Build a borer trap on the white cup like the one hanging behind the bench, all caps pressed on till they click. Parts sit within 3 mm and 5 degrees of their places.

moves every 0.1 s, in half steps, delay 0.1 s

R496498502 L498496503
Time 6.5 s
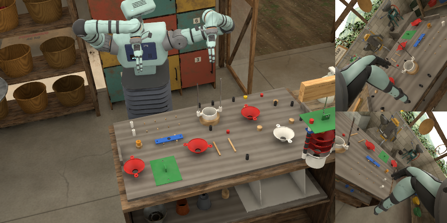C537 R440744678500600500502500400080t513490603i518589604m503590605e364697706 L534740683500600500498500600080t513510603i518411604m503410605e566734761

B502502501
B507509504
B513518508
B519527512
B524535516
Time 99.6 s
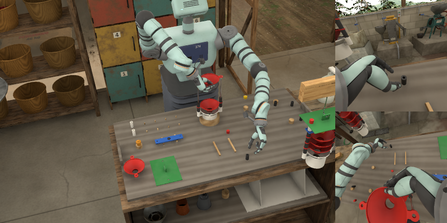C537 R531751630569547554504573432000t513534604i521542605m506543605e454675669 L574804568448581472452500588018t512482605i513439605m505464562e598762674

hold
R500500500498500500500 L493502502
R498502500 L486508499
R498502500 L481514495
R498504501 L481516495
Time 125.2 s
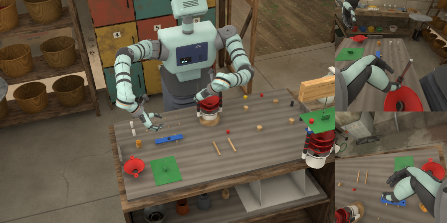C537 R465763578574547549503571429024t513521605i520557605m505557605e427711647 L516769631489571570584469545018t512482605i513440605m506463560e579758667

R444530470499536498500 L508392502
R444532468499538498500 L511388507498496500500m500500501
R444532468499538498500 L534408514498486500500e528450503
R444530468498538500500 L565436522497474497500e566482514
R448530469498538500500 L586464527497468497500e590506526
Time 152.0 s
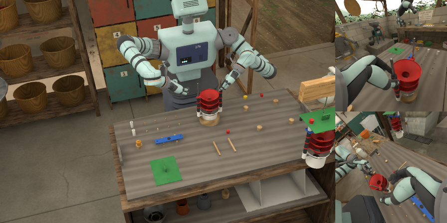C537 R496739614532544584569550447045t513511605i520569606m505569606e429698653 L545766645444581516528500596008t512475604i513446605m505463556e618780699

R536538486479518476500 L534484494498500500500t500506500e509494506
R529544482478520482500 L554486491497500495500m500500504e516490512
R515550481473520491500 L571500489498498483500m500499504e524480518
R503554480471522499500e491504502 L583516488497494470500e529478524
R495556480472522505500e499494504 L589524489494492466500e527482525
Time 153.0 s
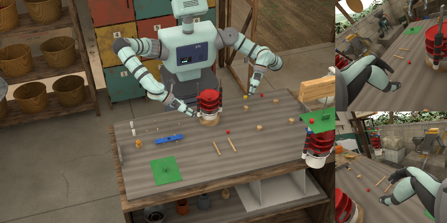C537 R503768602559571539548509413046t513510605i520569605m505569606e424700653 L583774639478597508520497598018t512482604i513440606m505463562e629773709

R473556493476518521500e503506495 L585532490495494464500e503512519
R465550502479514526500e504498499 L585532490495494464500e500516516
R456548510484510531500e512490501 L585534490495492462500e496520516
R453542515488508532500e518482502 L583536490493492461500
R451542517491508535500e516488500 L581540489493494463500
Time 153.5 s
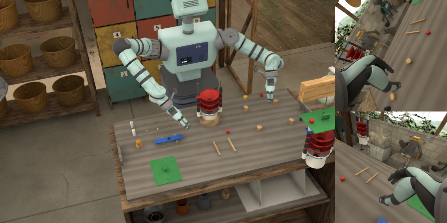C537 R495784599546588515534498406046t513510605i520569605m505569606e424700653 L608783635512599503513496599018t512482604i513440606m505463562e630776715

R449542516491508535500e509498498 L579544489495494464500
R449544516491508535500e505504495 L575550488495494464500
R451542517491506535500e504512491 L571554489493494463500
R457536516492506531500e500516490 L564548491494494468500
R464530514492506525500e500516490 L551540492495494472500
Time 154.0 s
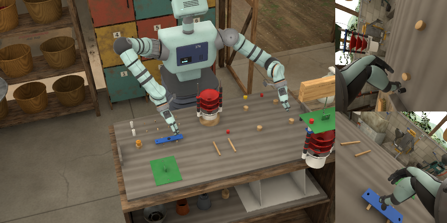C537 R480797603516599505527500404046t513510605i520569605m505569606e425700653 L631797631544590499506498600018t512482604i513440606m505463562e628784721

R473522510493504519500e502514490 L536530495495496480500
R482514506497502512500e504510493 L523518498495498486500
R491506504499502506500e503506495 L511508499
hold
hold
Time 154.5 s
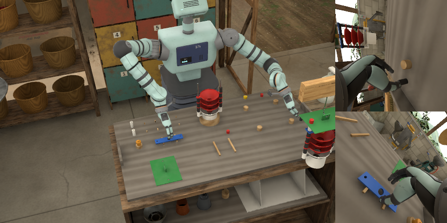C537 R473803605500600500524500403046t513510605i520569605m505569606e425704651 L642804630558581498502500600018t512482604i513440606m505463562e627786724

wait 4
R498498500 L498496501
hold
L498496501
hold
hold
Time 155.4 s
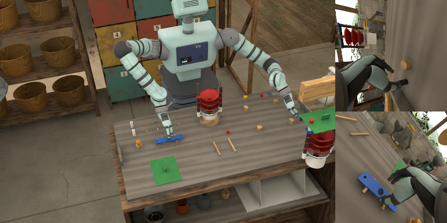C537 R473803604500600500524500403046t513510605i520569605m505569606e425704651 L641804630558581498502501600018t512482604i513440606m505463562e627786724

L505502503500500498500
L513508505
L519514505
L522516503
L520516503
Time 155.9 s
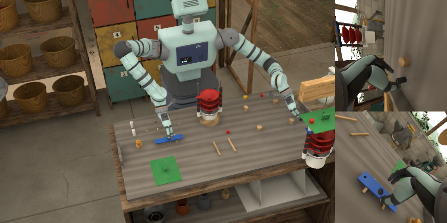C537 R473803604500600500524500403046t513510605i520569605m505569606e425704651 L644806630559581498502500600018t512482604i513440606m505463562e627786725

L518514502
L514510503
L508504502
hold
hold
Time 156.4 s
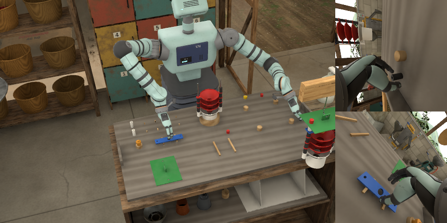C537 R473803604500600500524500403046t513510605i520569605m505569606e425704651 L649811630559581498502500600018t512482604i513440606m505463562e628786726

hold
Lt500494500i499506500
Lt500489500i500511500
Lt500496499i500504499
Lt501494499i501506498m500500497
Lt500498500i500504500m500501500
Li500502501m500500501
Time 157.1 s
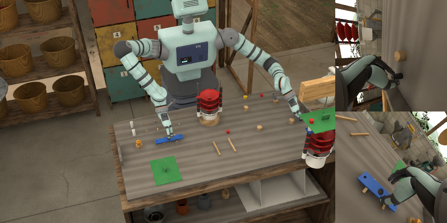C537 R473803604500600500524500403046t513510605i520569605m505569606e425704651 L649810630559581498502500600007t513475604i513447605m505463562e628786726

Lt500501500i500499500m500500501
Lt501498499i501502498m500500498
hold
Lt500494499i500505499m500500497
Lm500500497
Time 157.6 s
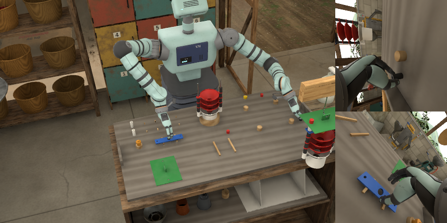C537 R473803604500600500524500403046t513510605i520569605m505569606e425704651 L648810630559581498502500600005t513474604i514449604m505463561e628786726

hold
Li501505499m500500497
L498496501
hold
hold
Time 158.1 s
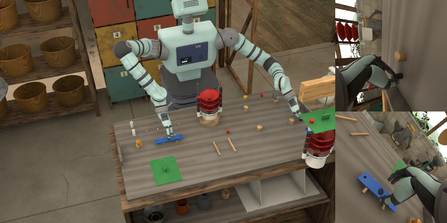C537 R473803604500600500524500403046t513510605i520569605m505569606e425704651 L648810630559581498502500600004t512473604i513449605m506463556e628786726

hold
hold
L500492502
L500484502
L493470502500502500500
L483454504502504500500
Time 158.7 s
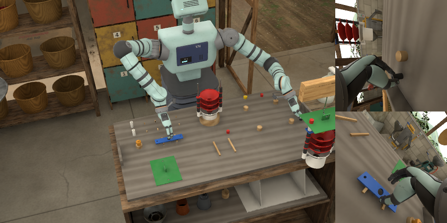C537 R473803604500600500524500403046t513510605i520569605m505569606e425704651 L648809630559581498503500600004t512473604i513449605m506463556e628786726

L462446505502510500500
L432446508500520500500
L411446509500526500500
L405448509500528500500
L405448508500528500500
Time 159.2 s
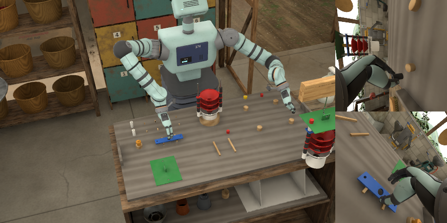C537 R473803604500600500524500403046t513510605i520569605m505569606e425704651 L635796631558581491516500599004t512473604i513449605m506463556e630782725

L407450508500528500500
L407450508500528502500
L407448510501528502500
L405448509502528500500
L405448509500528500500
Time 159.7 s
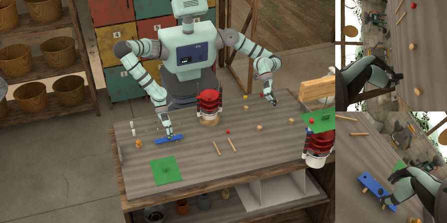C537 R473804604500600500524500403046t513510605i520569605m505569606e425704651 L609783632554581476542500591004t512473604i513449605m506463556e630778719

L407448508500530502500
L407448508501530502500
L405448509501528502500e480472439
L405448509500528502500e475474436
L405450508500530502500e474468438
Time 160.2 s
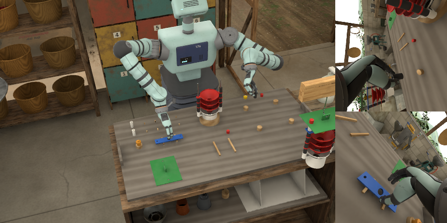C537 R473803604500600500524500403046t513510605i520569605m505569606e425704651 L586771634547581464562499578004t512473604i513449605m506463556e628771706

L405450508501530502500t501495499e470462437
L407448510500528500500e462460437
L407448510500528500500e458462438
L407450508500528502500e453462441
L407450508500528502500e448464444
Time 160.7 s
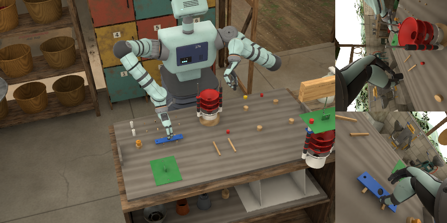C537 R473803604500600500524500403046t513510605i520569605m505569606e425704651 L560757635536581453581499559004t513473604i513449605m506463556e619760688

L407450508500528502500e443464447
L407450510500530502500e440466450
L407454510500528502500e435470455
L407462510500524500500e428474457
L413476509500518500500e432484467
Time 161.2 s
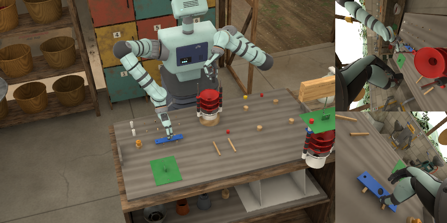C537 R473804604500600500524500403046t513510605i520569605m505569606e425704651 L531743637520581445594500533004t513473604i513449605m506463556e603748674

L428498509500512502500
L451512506
L476518504500502502500
L493510504
hold
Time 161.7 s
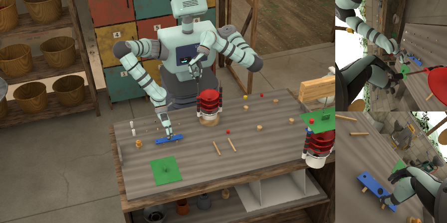C537 R473804604501600500524500403046t513510605i520569605m505569606e425704651 L514743638515581443597499524004t513473604i513449605m506463556e590747668

L501498502
hold
hold
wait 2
L505498503
hold
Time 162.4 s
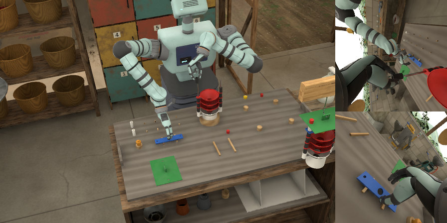C537 R473804604500600500524500403046t513510605i520569605m505569606e425704651 L513744638514581443597500524004t513473604i513449605m506463556e590748668

hold
hold
R499508504e495514495 L503498505
R500522502e488532489 L503500505500500502500
R501528502502500500500e485544486 L501504504
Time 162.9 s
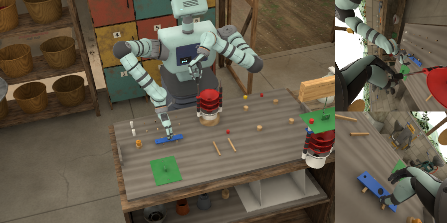C537 R473805604500600500524500403046t513510605i520569605m505569606e424705651 L514744638514581443597500524004t513473604i513449605m506463556e590748668

R501528502e489540487 L501506502
R501522502e492532490 L501510502
R501514502e491524494 L501512504
L501516504
L503524505
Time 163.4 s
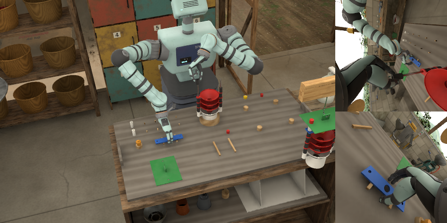C537 R473812604500600501523501403046t513510605i520569605m505569606e421714648 L514747638513581443597501524004t513473604i513449605m506463556e591751669

L503538503
L501550502e499558512
R501498502 L501558502
L501556502
L501542504
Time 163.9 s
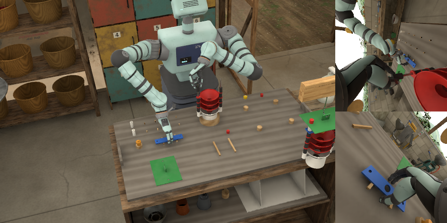C537 R473812604500600501524501403046t513510605i520569605m505569606e420714648 L514759638513581443597501524004t513473604i513449605m506463556e591763671

L501524504
L501508502
L501500502t502496499
hold
hold
